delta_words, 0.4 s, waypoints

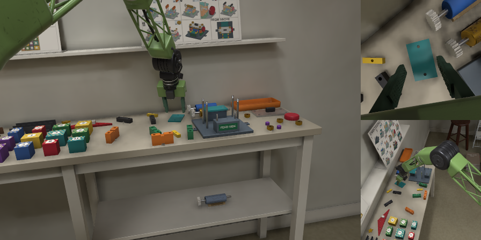R -39 342 1157, 7 93 36, 98 0 -20, 63. Base. Camera 382, -2 32 95, 100 5 0

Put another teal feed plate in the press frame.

R right 3 down 31 away 14 tipaway 0 B500500500
